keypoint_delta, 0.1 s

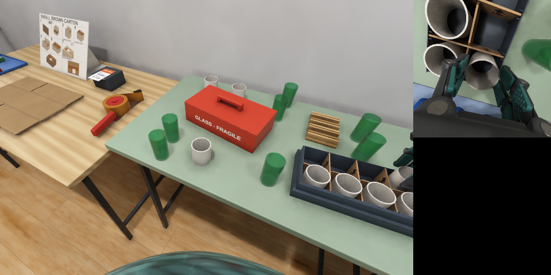R 509 406 280, 0 100 0, 39 0 92, 58. Base. Camera 498, 0 70 71, 100 0 0

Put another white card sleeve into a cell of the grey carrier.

R501509500501499504498500496 B500500500
